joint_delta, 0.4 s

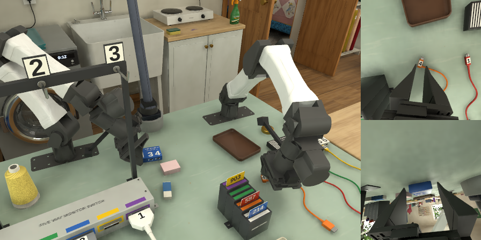R joints 52 -34 159 16 70 -22, 163 -98 17, 8 67 -74, -99 14 2, 75. L joints 14 44 67 83 87 -1, 400 206 38, -24 1 -97, 26 97 -5, 22. Camera 856 -271 607, -76 35 -55, 41 91 1

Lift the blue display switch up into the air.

R490497505499491488500 L524510514479539465500
